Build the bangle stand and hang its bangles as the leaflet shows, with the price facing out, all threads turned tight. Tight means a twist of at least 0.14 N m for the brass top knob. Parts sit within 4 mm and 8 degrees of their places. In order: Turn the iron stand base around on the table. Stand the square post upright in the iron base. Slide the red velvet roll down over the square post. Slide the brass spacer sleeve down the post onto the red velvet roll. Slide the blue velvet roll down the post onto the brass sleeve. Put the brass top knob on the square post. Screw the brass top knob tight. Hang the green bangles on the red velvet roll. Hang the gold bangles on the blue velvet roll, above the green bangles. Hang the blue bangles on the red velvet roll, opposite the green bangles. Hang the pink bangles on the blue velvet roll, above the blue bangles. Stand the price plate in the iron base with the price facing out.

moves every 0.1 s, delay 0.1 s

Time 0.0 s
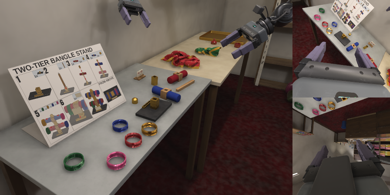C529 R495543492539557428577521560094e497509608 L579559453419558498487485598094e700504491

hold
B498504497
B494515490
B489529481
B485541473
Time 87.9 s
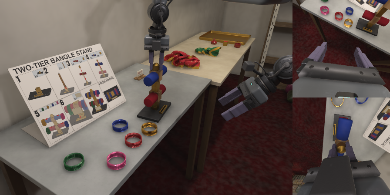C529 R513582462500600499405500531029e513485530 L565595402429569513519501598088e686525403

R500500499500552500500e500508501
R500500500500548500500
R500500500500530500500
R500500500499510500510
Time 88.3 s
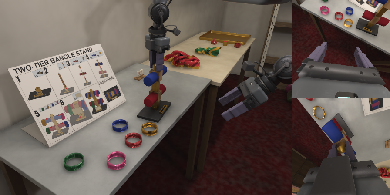C529 R513582462499600500449500586029e513489530 L565595402429569513519501598088e686525403

R501500500499501500509
hold
hold
hold
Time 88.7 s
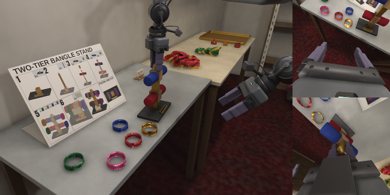C529 R513582462499600499453500588038e512489531 L565595402429569513519501598088e686525403

hold
R500500500500496500500
R500500500500478500500
R500500500500458500500
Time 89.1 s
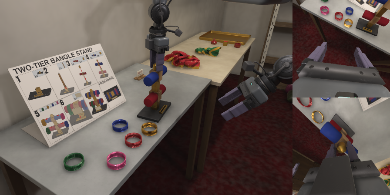C529 R513582462499600499446500584038e512488531 L565595402429569513519501598088e686525403

R500500500500450500500e501484496
R500500500500448500500
R499500500500448500500
R500500500500448500500
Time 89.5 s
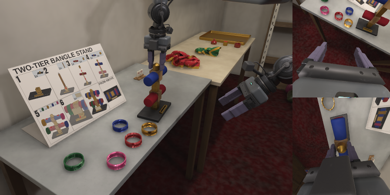C529 R513582462500600499403500523038e513482529 L565595402429569513519501598088e686525403

R500499500500448501500
R500500500500448501500e505483494
R500500500500448500500
R500500500500448500500
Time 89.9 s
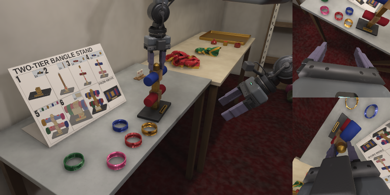C529 R513582462500600499422499438038e515475527 L565595402429569513519501598088e686525403

R500500500500448500500
R500500500500448500500
R500499500500448501500e503495497
R500500500500448501500e501499499
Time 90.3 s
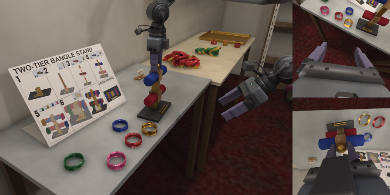C529 R513582462500600499481500402038e517471525 L565595402429569513519501598088e686525403

R500500500500449500500e500500500
R500499500500448500500e499501501
R500500500500448500500e500503499
R500501500500448500500e501499499
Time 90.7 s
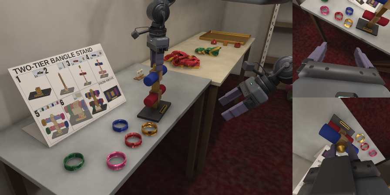C529 R513582462500600500557500418038e517471525 L565595402429569513519501598088e686525403

R500500500500448500500e501499499
R499499500500448501500e500500500
R500500500500448500500e499501501
R500500500500448500500e501498499
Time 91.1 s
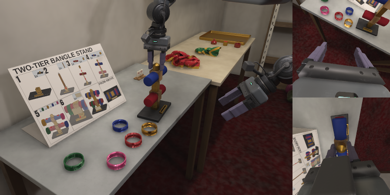C529 R513582462500600500599500485038e517471524 L565595402429569513519501598088e686525403

R500500500500448500500e501498499
R500500500500448500500e500500500
R500500500500448500500e500500500
R500500500500451500500e500500500
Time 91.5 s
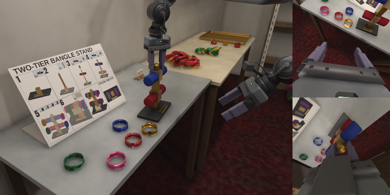C529 R513582462500600500580500560038e518471524 L565595402429569513519501598088e686525403

R500500500500470500500
hold
R500500500500499500500
R500500500500500500462
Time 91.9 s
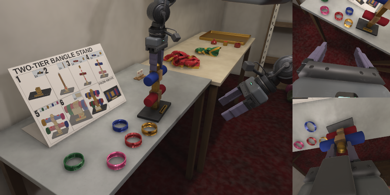C529 R513582462500600500552500585038e518470524 L565595402429569513519501598088e686525403

hold
hold
hold
hold
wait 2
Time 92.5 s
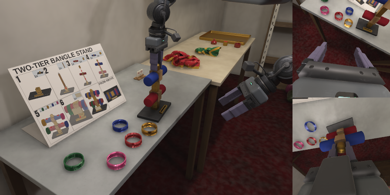C529 R513582462500600500553500585029e518470524 L565595402429569513519501598088e686525403

hold
R500500500500522500500
R500500500500545500500
R500500500500552500500
R500500500500552500500
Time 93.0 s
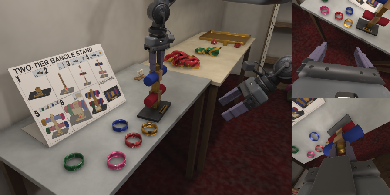C529 R513582462500600500589500546029e516475526 L565595402429569513519501598088e686525403

R500500500500552500500
R500500499500552500500
R500500499500552500500
R500500500499552500500
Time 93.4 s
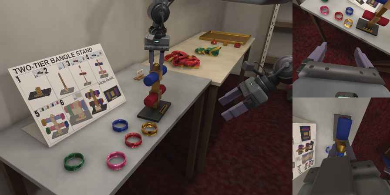C529 R513582462500600501595500467029e514482528 L565595402429569513519501598088e686525403

R500500500499552500500e496512505
R500500500500551500500e500504502
R500500499500551500500e501498499
R500500499499552500500e498500500
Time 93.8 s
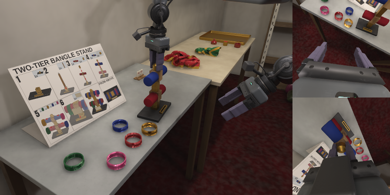C529 R513582462500600500543500410029e513485529 L565595402429569513519501598088e686525403

R500500500499553500500e498500502
R500500500499552499500
R500500499499552499500e498501501
R500500499500552500500e501498499
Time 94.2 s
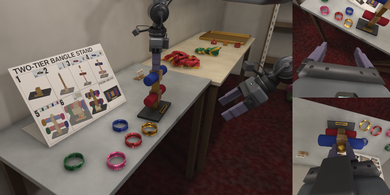C529 R513582462500600500464500407029e513485530 L565595402429569513519501598088e686525403

R500500499500552500500e500500499
R500500500499552500500e498498501
R500500500499552500500e498502502
R500500500500552500500e500500500
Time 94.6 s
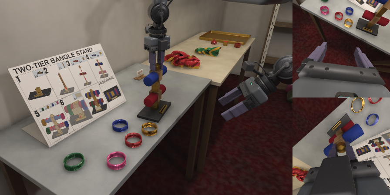C529 R513582462500600499408500461029e513486530 L565595402429569513519501598088e686525403

R500500500500553500500e500499499
R500500500500552500500e500499499
R499500500500552500500e501499500
R500500500500552500500e500502500
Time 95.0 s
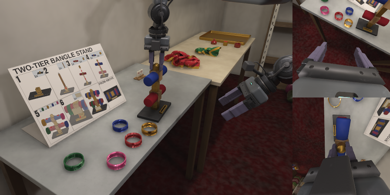C529 R513582462500600500408500540029e513485530 L565595402429569513519501598088e686525403

R500500500499552500500
R500500500499549500510
R500500500500530500509
R500500499500510500500
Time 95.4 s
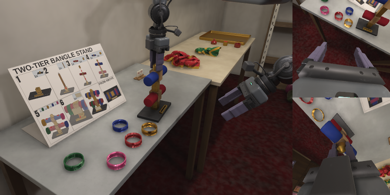C529 R513582462499600500452500588029e512489531 L565595402429569513519501598088e686525403

hold
R500500500
hold
R500500500500496500500e500496498
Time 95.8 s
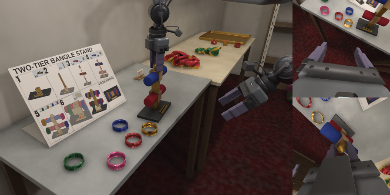C529 R513582462499600500453500588038e512489531 L565595402429569513519501598088e686525403

R500500500500477500500e500491497
R500500500500457500500
R500500500500448500500
R500500500500447500500e502483496
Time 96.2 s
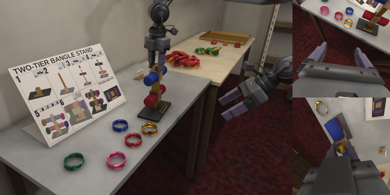C529 R513582461499600499414500550038e513485530 L565595402429569513519501598088e686525403

R500500500500447500500
R500499500500447500500
R501500500500447500500
R500500500500447500500e505484494
